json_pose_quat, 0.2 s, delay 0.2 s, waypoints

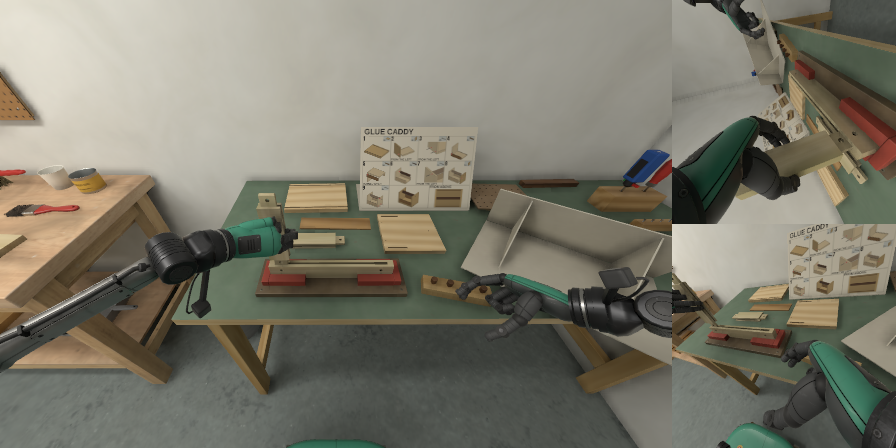R 333 -272 132, -15 74 -66, 99 9 -13, 78, tips 15 0 124, 23 94 125, 6 93 125, -10 41 66, -22 39 60. L 498 144 177, 87 0 -49, 0 100 0, 45, tips 15 -16 125, 24 -77 125, 7 -76 125, -10 -43 55, -22 -42 51. Base. Head 0 39. Camera 103 0 558, 75 0 -66, 0 -100 0
{"right": {"position": [0.333, -0.272, 0.132], "rotation": [0.344, -0.635, -0.652, -0.233], "gripper": 0.078, "thumb": [0.015, 0.000, 0.124], "index": [0.023, 0.094, 0.125], "middle": [0.006, 0.093, 0.125], "ring": [-0.010, 0.041, 0.066], "little": [-0.022, 0.039, 0.060]}, "left": {"position": [0.498, 0.144, 0.177], "rotation": [0.505, 0.002, 0.863, 0.000], "gripper": 0.045, "thumb": [0.015, -0.016, 0.125], "index": [0.024, -0.077, 0.125], "middle": [0.007, -0.076, 0.125], "ring": [-0.010, -0.043, 0.055], "little": [-0.022, -0.042, 0.051]}, "base": [0.000, 0.000, 0.000], "head": [0.002, 0.680]}

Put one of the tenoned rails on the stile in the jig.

{"right": {"position": [0.333, -0.271, 0.133], "rotation": [0.343, -0.633, -0.654, -0.232], "index": [0.023, 0.095, 0.125], "ring": [-0.010, 0.041, 0.067], "little": [-0.021, 0.039, 0.059]}, "left": {"position": [0.498, 0.145, 0.172], "rotation": [0.503, 0.002, 0.864, 0.000], "gripper": 0.031, "thumb": [0.016, -0.027, 0.123], "index": [0.023, -0.071, 0.125], "middle": [0.006, -0.071, 0.124], "ring": [-0.010, -0.044, 0.055]}, "head": [0.003, 0.680]}
